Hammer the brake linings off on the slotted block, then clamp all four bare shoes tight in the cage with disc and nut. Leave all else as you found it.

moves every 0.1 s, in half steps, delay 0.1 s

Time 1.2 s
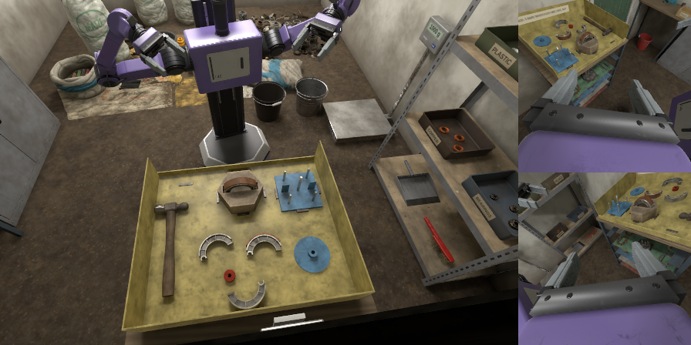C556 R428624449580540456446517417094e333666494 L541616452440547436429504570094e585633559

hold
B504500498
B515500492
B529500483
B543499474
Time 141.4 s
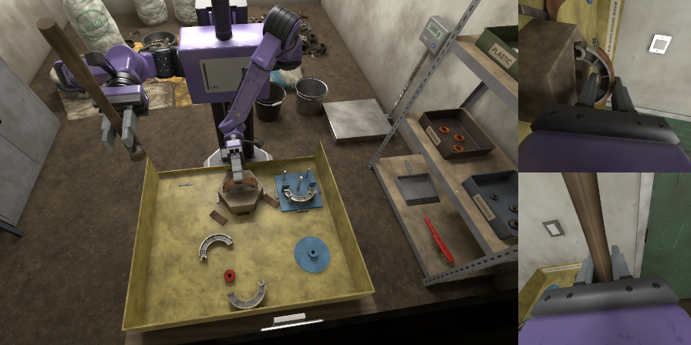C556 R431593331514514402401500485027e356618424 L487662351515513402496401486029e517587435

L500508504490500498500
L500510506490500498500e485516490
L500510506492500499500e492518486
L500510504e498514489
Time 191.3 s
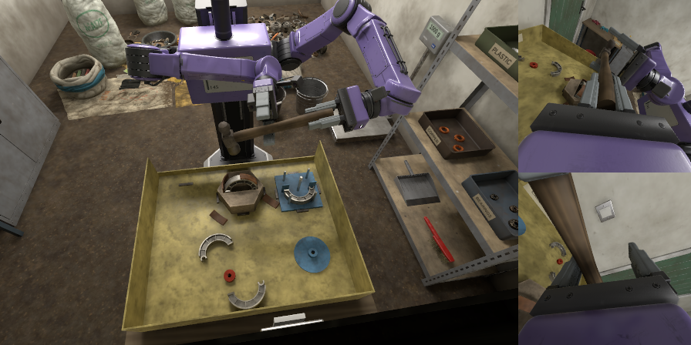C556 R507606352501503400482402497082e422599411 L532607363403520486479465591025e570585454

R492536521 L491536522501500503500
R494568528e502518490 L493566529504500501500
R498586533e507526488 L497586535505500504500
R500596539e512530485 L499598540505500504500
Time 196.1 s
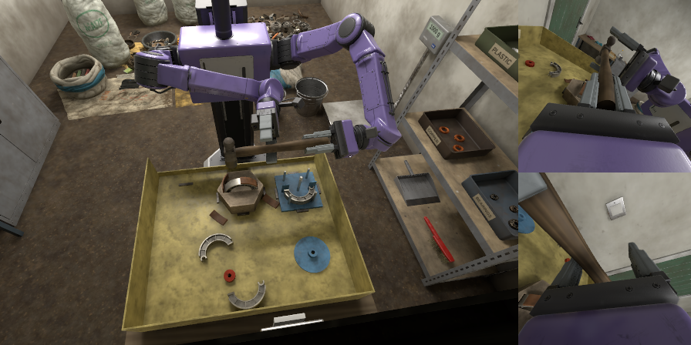C556 R508639347500503400482402497082e429615405 L532641358404521484477461589025e568595442

R498362510e476440517 L508394514493504540500e541516522
R501152509e450356545 L509234514483506588500e574520552
R499128513e463364556 L506210517482506602500e572528547
R499348508e484446524 L502386511494504543500e531516519
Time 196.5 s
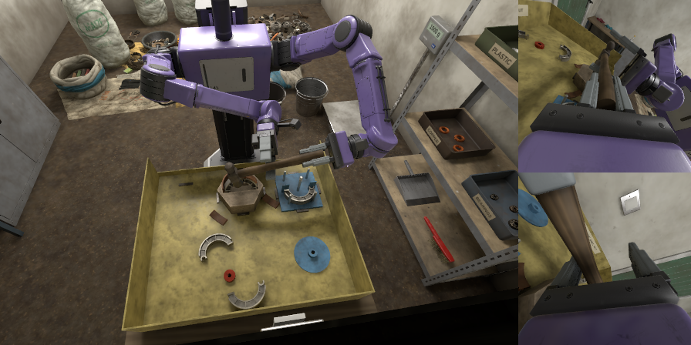C556 R508620347500503400482402498083e425601410 L532625359401500485486461591025e576598446

R499628497e512546479 L500602500507500464500e480492486
R499842491e539630451 L495764490517498408500e433478452
R500864494e555654457 L491778490516500403500e414480439
R499634504e521558485 L499600504504504467500e472498474
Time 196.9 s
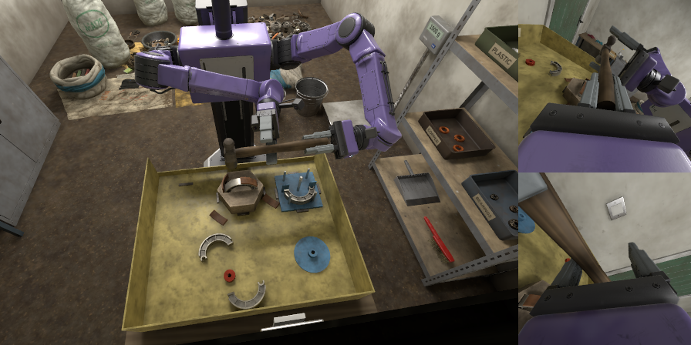C556 R508639347500503400482402497082e430615405 L531641359403520484477462589025e568595441

R499360508e476438517 L512394509494502538500e540514524
R502152507e450356545 L510238513486504587490e571518554
R501134513e463364556 L505212515482504596490e565522547
R498346506e484446524 L504388512494504538490e528514517
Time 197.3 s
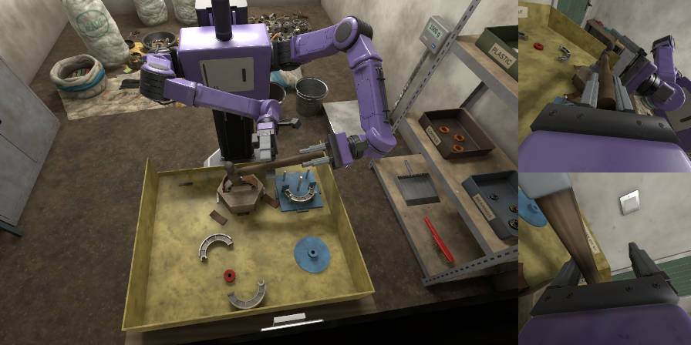C556 R508620347500503400482402497083e425601410 L532625359401500484486461591025e576597447

R500626500e512544479 L502602501507502464500e479496481
R501842492e539630449 L497762490517498408500e433480450
R501866492e556654455 L493776491516500403500e415480437
R497636501e521558485 L499602502504504467500e472498474
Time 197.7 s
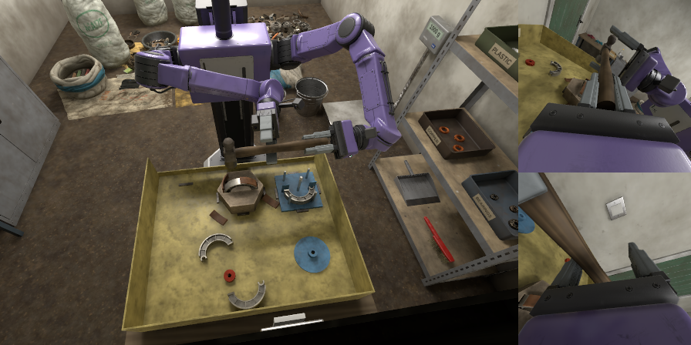C556 R508639347500503400482402497082e430615405 L531641359404521484477462589025e568595442

R497360507e476438517 L509394510494502538500e541516520
R499152508e450356545 L512238513486506587490e572520552
R501134515e463366556 L507210516484506597490e565522547
R497344507e484446524 L506390513493506540490e528514515
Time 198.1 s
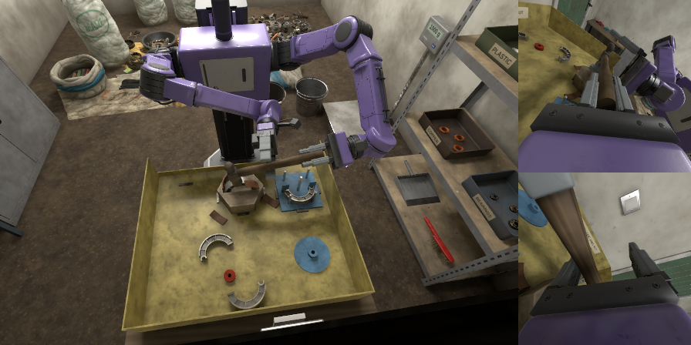C556 R508620347500503400482402497083e425601410 L532625359401500484485461591025e576597447

R500626500e512546479 L502604501507502466500e481498482
R502842490e541630449 L498764489517498408500e435482451
R501864492e555654457 L494778489516500403500e414482439
R499636502e521556485 L499600502504504467500e472498474
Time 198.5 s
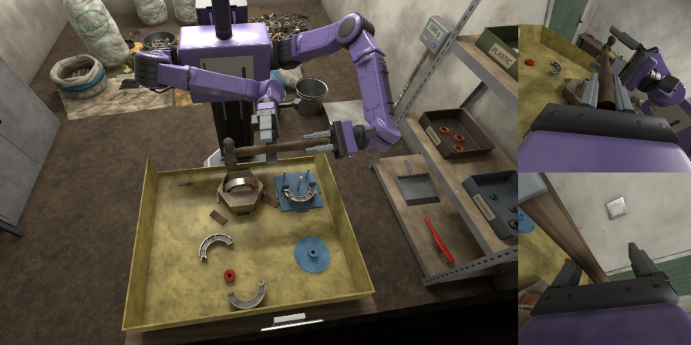C556 R508639347500503400482402497082e430615405 L531640359403521484477462589025e568595442

R497360507e476438517 L509394510494502538500e538514523
R500152506e450356545 L510238513486504587490e572518552
R501134515e463366556 L508212514484504597490e565522549
R498344506e484446524 L506390511493504540490e528514517
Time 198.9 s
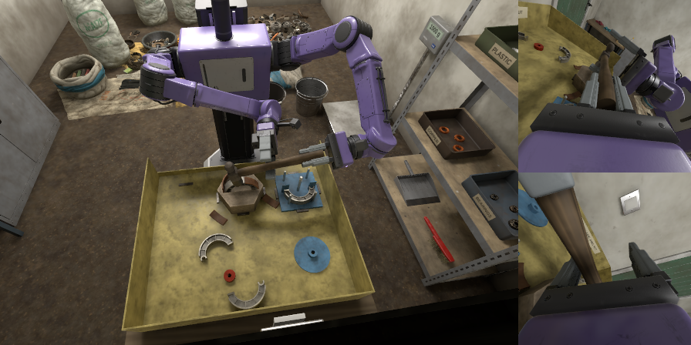C556 R508620347500503400482402497083e425601410 L532625359401500484485461591025e576597447

R499628502e512546479 L504602501507502466500e481498482
R502844490e539628449 L497762490516498410500e437482452
R501866492e556654455 L493776491516502403500e417482438
R499636502e522556483 L497600503505506465500e472500472
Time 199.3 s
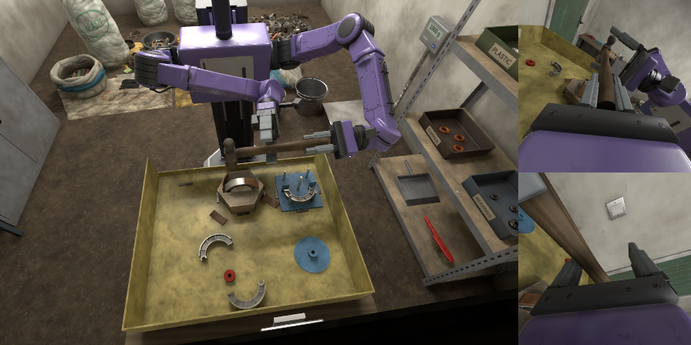C556 R508639347500503400482402497082e430615405 L532641359404521483476462589025e568594442

R498368512e475442516 L508396512495502530500e533504526
R492204525e445370537 L509248527494502536490e531458574
R486204542e447378544 L496210543498504512490e501428586
R482296534e465422534 L489292539501504492490e484436563
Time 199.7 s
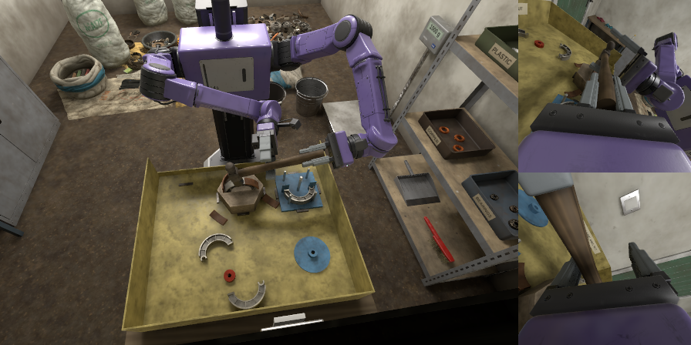C556 R508624349500503400482402497083e424602409 L532626360402514485480461590025e571590449

R483400515 L488394519502502490490
hold
L508498495501500503500
R503494497
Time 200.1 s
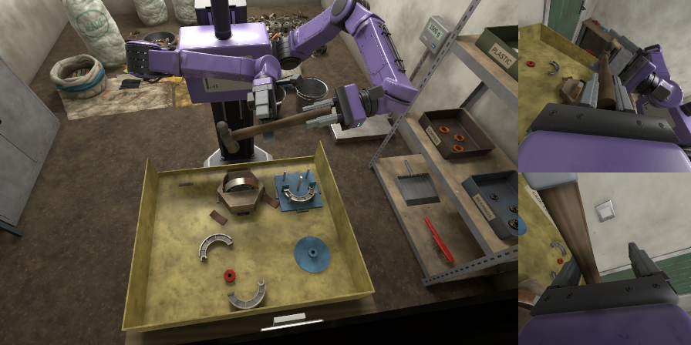C556 R506606352501503400481402497083e422598411 L530606363403520486479462590025e569585454

hold
hold
hold
hold
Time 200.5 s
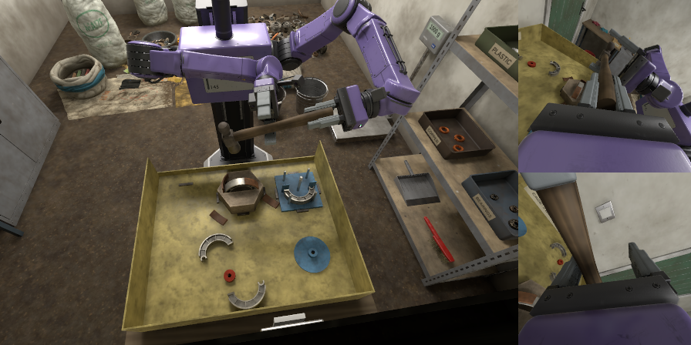C556 R506605353501503400481402497083e422598412 L530606364403520486479462590025e569585454

hold
hold
R489496502498494499500 L500498504459510495500
R480498503496490499500 L501498503419518488500
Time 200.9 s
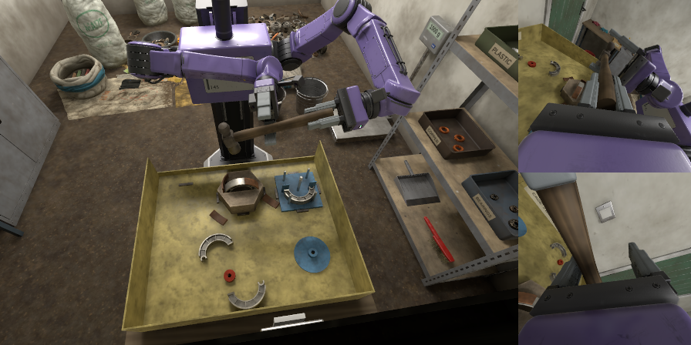C556 R507606352501503400481402497083e422598411 L530606364403519486479463590025e569585454

R473500504496484499500 L502498501389524482500e504506500
R472502506496484500500 L504498500381522481500
R471502508497484501500 L507498498378522483500
R473500509496484500500 L506496500378524483500e506504502
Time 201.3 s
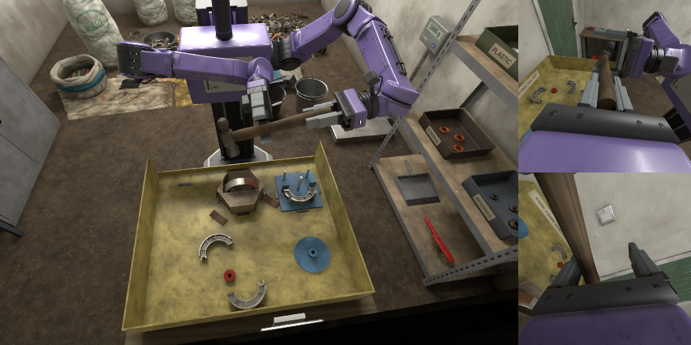C556 R503606353510500401480402498082e413597410 L530607363403521487492526596025e570586454

R473500509496484500500 L506494500377526484500
R474504507496482500500 L504496501377526484500
R472504506497482501500 L504494501377526484500e508506501
R472504506497484501500 L506494500377524484500
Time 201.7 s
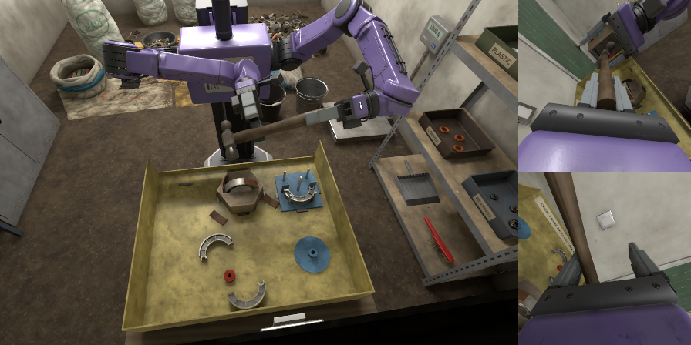C556 R499607354520498402479402498082e403597410 L530607364403521488511583554025e571587453

R473504509496484499500e444512500 L506492500377526484500
R473504509496484499500e444514500 L504492500377524484500
R473504509496484499500 L504492500377524484500
R473504509497484501500 L503492499377526486500
